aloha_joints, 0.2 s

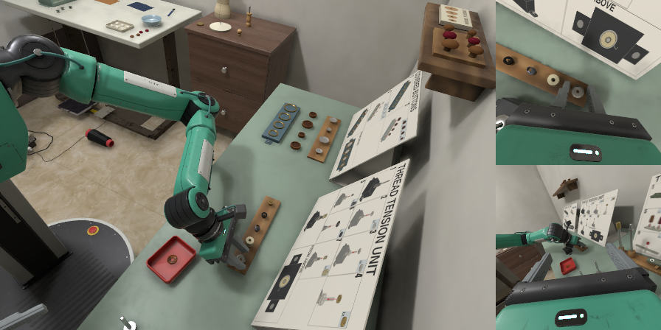R joints 43 47 -52 117 -74 24 -32, 551 -39 207, 30 95 -7, 94 -30 -17, 110. L joints 48 50 -60 111 -152 88 79, 630 319 31, 54 27 -79, 45 -89 0, 34. Torso joints 537. Camera 795 40 695, -37 59 -72, 79 60 8
[0.836, 0.874, -1.045, 1.942, -2.661, 1.530, 1.380, 0.31, 0.750, 0.815, -0.905, 2.050, -1.297, 0.412, -0.558, 1.00, 0.537]

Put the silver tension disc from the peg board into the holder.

[0.836, 0.874, -1.045, 1.942, -2.661, 1.530, 1.380, 0.00, 0.750, 0.815, -0.905, 2.051, -1.297, 0.412, -0.558, 1.00, 0.537]
